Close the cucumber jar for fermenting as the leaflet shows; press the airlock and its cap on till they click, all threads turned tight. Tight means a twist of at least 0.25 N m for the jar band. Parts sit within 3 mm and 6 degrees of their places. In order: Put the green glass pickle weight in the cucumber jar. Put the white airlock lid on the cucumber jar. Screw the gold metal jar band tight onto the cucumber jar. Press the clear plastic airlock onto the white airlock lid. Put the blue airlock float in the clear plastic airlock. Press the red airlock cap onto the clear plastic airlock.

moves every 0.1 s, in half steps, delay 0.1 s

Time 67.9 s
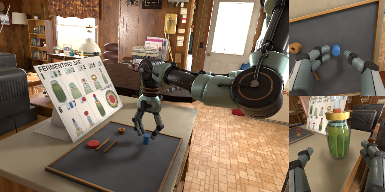C518 R532574523408524470469500595115t500433645i512565647m488565647e648539494 L509588409500600500581500442033t500525645i512475647m488476646e568529355

Li500505500m500505500
Lt500495500i500505500m500505500
Lt500495500i500505500m500505500
Lt500495500i500505500m500505500
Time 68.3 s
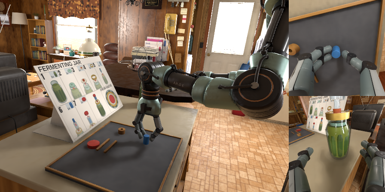C518 R532574523408523470469500595115t500433645i512565647m488565647e648539494 L509590409500600500581500442021t500519645i512481647m488481646e569530356

Lt500495500i500505500m500505500
Lt500495500i500505500m500505500
Lt500501500i500505500m500499500
Lt500497499i500502499m500502499
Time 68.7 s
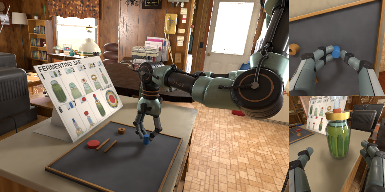C518 R532574523408523470469500595115t500433645i512565647m488565647e648539494 L509590409500600500581500442014t500516646i512485647m488485647e569530356

L503488500t500493497i500504498m500505498
L500474503i500503498
L496462519502498501500t500493497i500504498
L492458541502496501500
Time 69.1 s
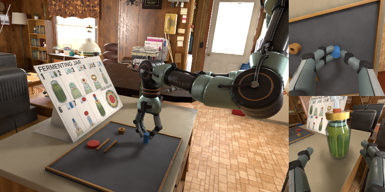C518 R532574523408523470469500595115t500433645i512565647m488565647e648539494 L509587409500600500581500442012t500515645i512486647m488485647e568529355

L484454570500492503500t500494498i500505498
L477454589500490503500
L474454603502488501500
L475456605503488500500
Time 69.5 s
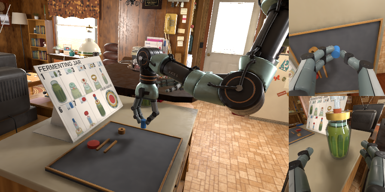C518 R532574522408524470469500595115t500433645i512565647m488565647e648539494 L505578423498600501584502446012t500515645i512486646m488485647e565534370

L476456607503490500500
L479456603503492500500
L482454603502494501500
L482452606500494500500
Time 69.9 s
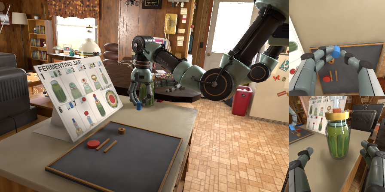C518 R532574523407524470469500595115t500433645i512565647m488565647e648539494 L499568449499600503588502453012t500515645i512486646m488485647e559533404

L486450604
L490446602498500503500
L494442600496502505500
L498438600495504504500
